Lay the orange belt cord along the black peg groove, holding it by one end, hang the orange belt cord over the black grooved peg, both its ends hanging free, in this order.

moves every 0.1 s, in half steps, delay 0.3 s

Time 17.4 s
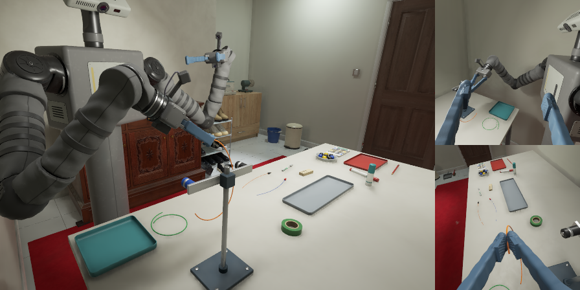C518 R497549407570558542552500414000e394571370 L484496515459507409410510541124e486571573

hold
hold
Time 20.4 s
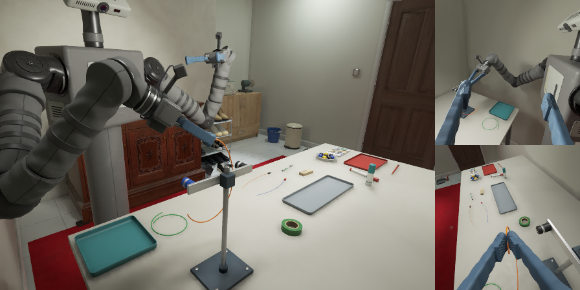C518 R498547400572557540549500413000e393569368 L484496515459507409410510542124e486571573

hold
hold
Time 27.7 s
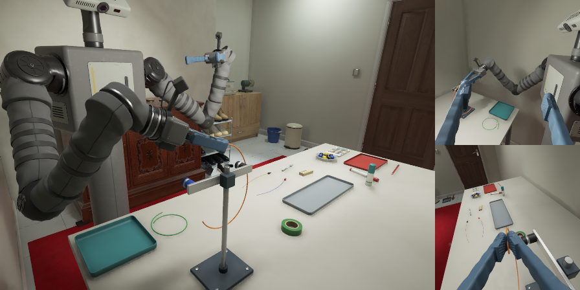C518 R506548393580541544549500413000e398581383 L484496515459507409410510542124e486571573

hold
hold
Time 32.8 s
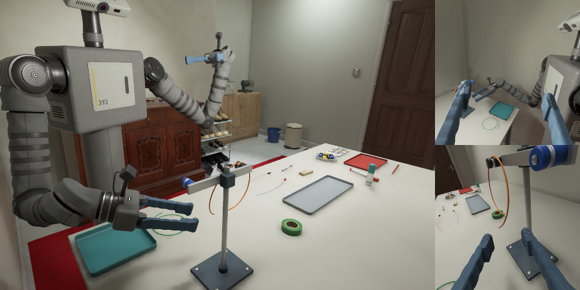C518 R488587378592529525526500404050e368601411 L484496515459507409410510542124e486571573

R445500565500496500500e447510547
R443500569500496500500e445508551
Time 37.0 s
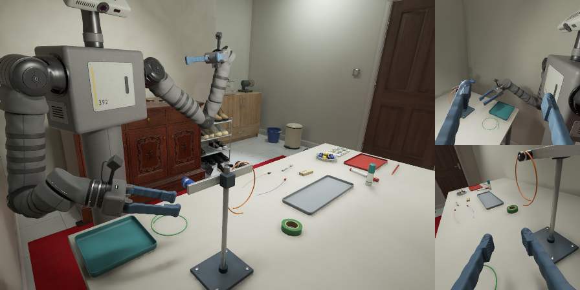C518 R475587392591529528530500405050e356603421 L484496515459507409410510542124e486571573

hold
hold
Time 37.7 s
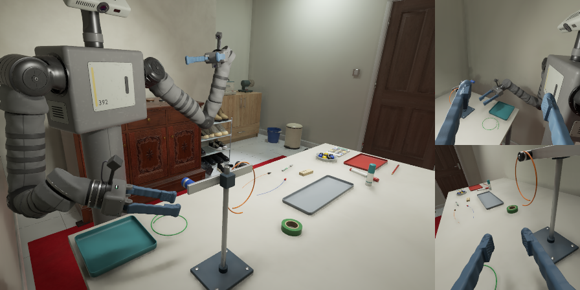C518 R475587392591529528530500405050e356603421 L484496515459507409410510542124e486571573

done
